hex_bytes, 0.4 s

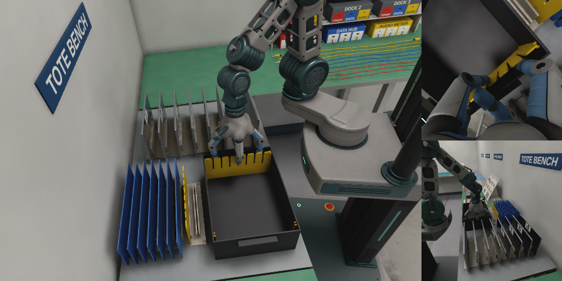R 39 698 626, 3 99 -16, -11 16 98, 0, tips 0 -18 159, 69 0 156, 0 -23 110, -68 0 159. Base. Camera 795, -5 70 71, 100 7 0

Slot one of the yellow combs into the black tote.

8047FA80A71C80D808FFF800800800800800800800800800800800800800800800
